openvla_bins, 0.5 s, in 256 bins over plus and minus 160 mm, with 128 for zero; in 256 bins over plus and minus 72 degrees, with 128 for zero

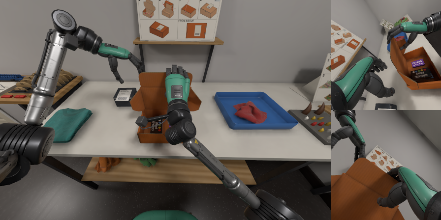R 20 -105 430, -1 -33 95, -1 -95 -33, 62, tips 15 9 125, 21 88 125, 4 84 125, -12 85 122, -27 92 108. L -143 -135 451, 19 67 72, -92 37 -11, 65, tips 15 -9 125, 21 -88 126, 4 -90 125, -12 -91 122, -28 -92 108. Base. Head 0 35. Camera 472, 0 -73 -69

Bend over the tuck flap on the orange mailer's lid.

128 164 130 128 128 128 155 128 128 128 128 125 128 128 128 128 128 128 128 128 126 128 153 153 160 127 130 131 191 128 128 128 128 128 128 128 128 128 128 128 128 128 128 128 128 128 128 128 128
